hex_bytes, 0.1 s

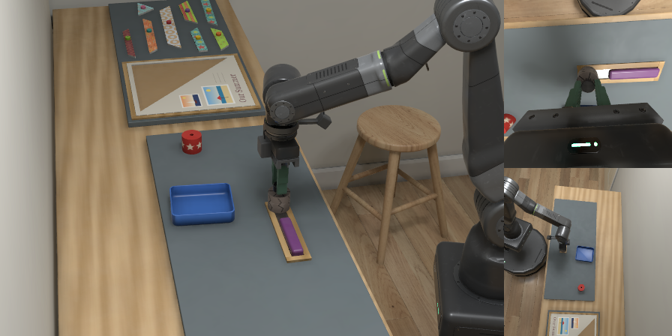R 70 966 1449, 0 100 0, 24 0 -97, 25. Camera 1047, 1 54 84, 100 -1 0

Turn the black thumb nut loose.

8008057FF7FE7FC553FFF
